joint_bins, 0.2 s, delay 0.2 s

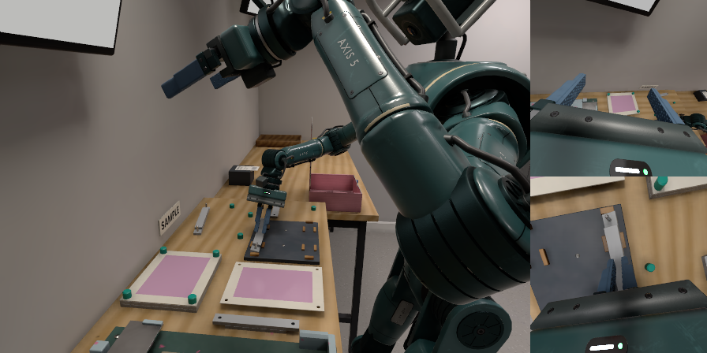R joints 41 50 -61 110 -116 67 -40, 425 -152 46, 16 36 -92, 99 0 17, 12. L joints 62 67 -20 130 72 -79 -142, 460 257 469, 85 -29 -44, -29 -95 6, 110. Torso joints 481. Base. Camera 295 773 482, 12 -95 -28, -99 -12 0

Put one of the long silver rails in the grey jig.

126 130 127 133 120 125 132 83 128 128 128 128 128 128 128 255 128 128 128 128
